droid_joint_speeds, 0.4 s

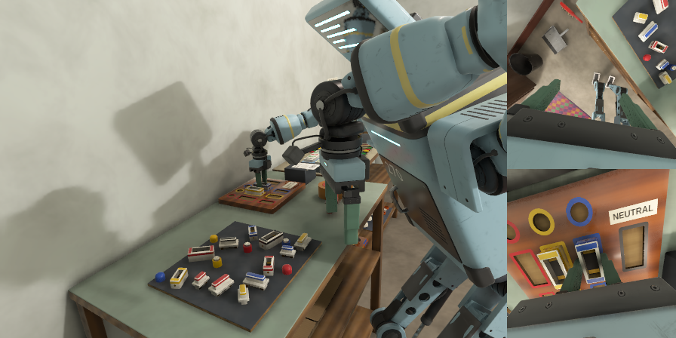R joints 109 76 -99 82 -90 75 -139, 466 -567 43, 0 0 -100, -57 -82 0, 33. L joints 8 133 32 133 126 -69 55, 346 259 268, 0 0 -100, 0 -100 0, 110. Torso joints 416. Base. Camera 488 774 539, 1 -95 -30, -100 2 -9

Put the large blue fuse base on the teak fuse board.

[0.00, 0.00, 0.00, -0.01, 0.01, -0.01, 0.00, 0.56, -0.01, 0.01, 0.00, 0.00, 0.00, 0.00, 0.00, 0.00, 0.000, 0.000, 0.000, 0.000]
